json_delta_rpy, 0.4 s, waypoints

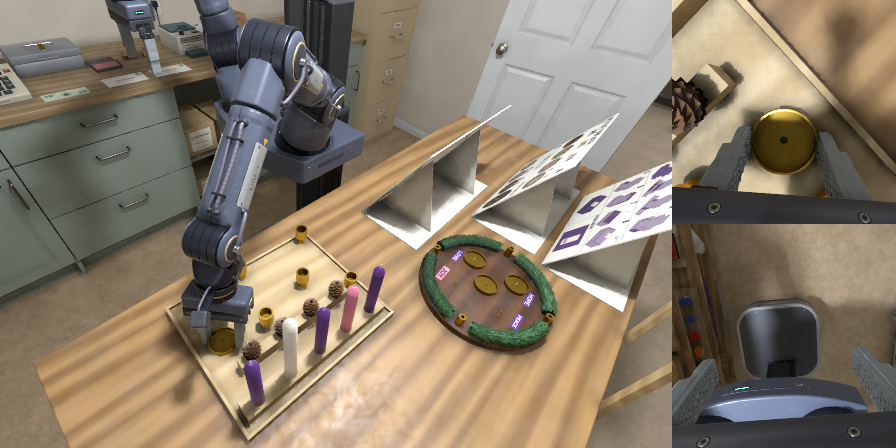R 373 -58 336, 0 0 -100, 0 -100 0, 110. L 558 478 23, 17 13 -98, 62 -78 0, 53. Base. Camera 667 812 643, -55 -46 -69, -70 71 9

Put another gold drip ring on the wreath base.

{"right": {"position": {"x": 0.1, "y": 0.1, "z": 0.0}, "rotation": {"roll": 0.0, "pitch": -0.1, "yaw": 0.0}}, "left": {"position": {"x": 0.4, "y": 0.5, "z": 4.8}, "grip": 0.39}, "base": {"forward": -0.1, "left": 0.0, "turn_left": 0.0}}
